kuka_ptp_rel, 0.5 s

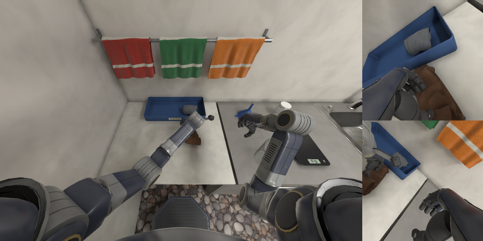R joints 37 21 -11 117 24 -104 -20, 435 -306 490, 0 0 -100, 99 14 0, 43, tips 15 18 124, 21 75 125, 4 76 125, -13 76 122, -28 78 109. L joints -29 39 -14 55 -16 -77 59, 545 -58 317, -13 -4 -99, -95 -28 14, 45, tips 15 -17 125, 21 -76 125, 4 -77 125, -13 -77 122, -28 -79 109. Torso joints 752. Base. Head 0 52. Camera 109 -2 984, 62 0 -79, 0 -100 0

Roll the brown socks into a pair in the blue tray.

R: GRIP(42.4)
L: PTP_REL {A1 -0.12, A2 -0.36, A3 -0.41, A4 0.39, A5 -1.00, A6 0.39, A7 0.80}
L: GRIP(44.8)
